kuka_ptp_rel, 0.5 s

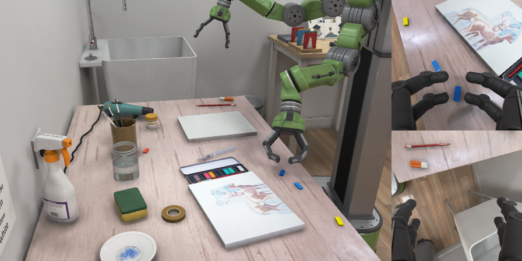R joints 0 -16 79 59 138 131 139, 559 -171 244, 31 10 -95, 95 -8 30, 126, tips 18 -74 147, 18 74 147, -18 74 147, -18 -74 147. L joints 45 -18 37 77 140 75 -78, 365 591 45, 16 58 -80, 96 -26 0, 24, tips 18 20 131, 18 -20 131, -18 -20 130, -18 20 131. Torso joints 720. Base. Camera 603 1544 592, 2 -91 -42, -100 -2 0

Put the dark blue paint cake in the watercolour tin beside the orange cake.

L: PTP_REL {A1 0.03, A2 2.15, A3 -2.96, A4 -2.97, A5 0.84, A6 -4.39, A7 2.90}
L: GRIP(24.3)
